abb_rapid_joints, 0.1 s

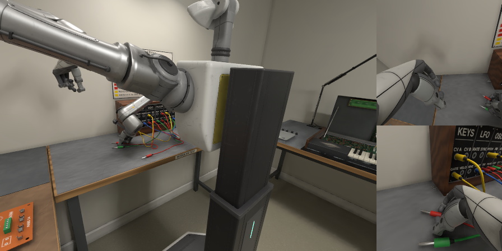R joints 92 2 -102 76 -135 76 -16, 600 181 4, 36 40 -85, 74 -67 0, 4, tips 17 36 122, 18 66 123, 7 46 80, -11 44 71. L joints 136 108 -122 123 -98 64 -106, 499 376 335, 12 -23 -97, -89 -47 0, 5, tips 17 -35 122, 18 -66 124, 7 -47 80, -11 -43 71. Torso joints 749. Base. Camera -347 495 451, 70 -64 -32, -65 -75 6
T_ROB_R: MoveAbsJ [91.6,1.7,-102.4,76.4,-134.7,76.1,-16.1], vmax, fine, tool0;
T_ROB_R: g_MoveTo 4.1;
T_ROB_R: Set_thumb [17.3,35.9,121.7];
T_ROB_R: Set_index [18.5,65.9,123.4];
T_ROB_R: Set_middle [7.2,46.3,79.7];
T_ROB_R: Set_ring [-11.1,43.5,71.5];
T_ROB_L: MoveAbsJ [135.6,108.2,-121.9,123.2,-98.1,64.3,-106.0], vmax, fine, tool0;
T_ROB_L: g_MoveTo 4.9;
T_ROB_L: Set_thumb [17.2,-35.3,122.3];
T_ROB_L: Set_index [18.4,-66.3,123.9];
T_ROB_L: Set_middle [7.0,-46.5,79.9];
T_ROB_L: Set_ring [-10.5,-43.1,71.5];
Set_torso [749.1];
Set_base [0.0,0.0,0.0];

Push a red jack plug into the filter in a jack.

T_ROB_R: MoveAbsJ [92.2,3.8,-103.6,79.5,-136.9,71.6,-18.4], vmax, fine, tool0;
T_ROB_R: g_MoveTo 0.4;
T_ROB_R: Set_thumb [17.3,39.9,122.7];
T_ROB_R: Set_index [18.4,61.5,123.6];
T_ROB_R: Set_middle [7.1,46.4,79.9];
T_ROB_L: g_MoveTo 4.7;
T_ROB_L: Set_thumb [17.0,-35.5,122.2];
T_ROB_L: Set_index [18.3,-65.9,123.8];
T_ROB_L: Set_middle [7.0,-46.7,79.9];
T_ROB_L: Set_ring [-10.6,-43.2,71.2];
